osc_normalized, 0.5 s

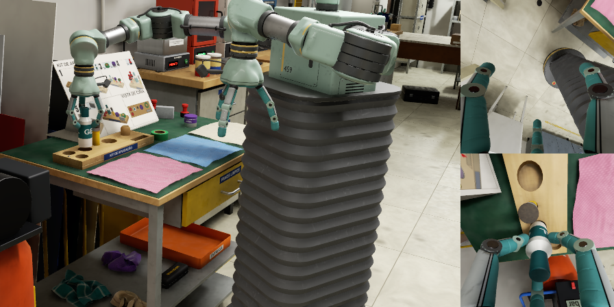R 556 -464 915, 0 0 -100, 18 98 0, 36, tips 0 -24 146, 24 13 146, -23 13 146. L 417 176 1065, 0 0 -100, 0 -100 0, 142, tips 0 82 147, 71 -41 147, -71 -41 147. Base. Camera 1109 1166 1382, -54 -79 -31, -84 54 6

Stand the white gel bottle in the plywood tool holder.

[-0.001, 0.000, -0.065, 0.000, 0.000, 0.000, 0.70, 0.006, -0.001, 0.005, -0.010, 0.003, 0.000, 0.000, 0.000, 0.000, 0.000, 0.000, 0.000, 0.000, 0.000, 0.000, -1.00, 0.000, 0.000, 0.000, 0.000, 0.000, 0.000, 0.000, 0.000, 0.000, 0.000, 0.000, 0.000]
